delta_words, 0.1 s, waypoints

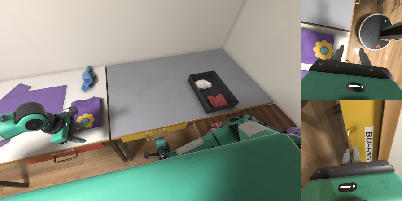R 41 801 290, -18 57 80, -14 -82 56, 10. L -301 553 217, 33 94 9, 24 1 -97, 51. Base. Head -12 54. Camera 1507, 0 81 59, 100 0 0

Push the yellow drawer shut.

R up 3 away 3 tipaway 1 open 20 L right 0 tipaway 0 B500500500 E499500
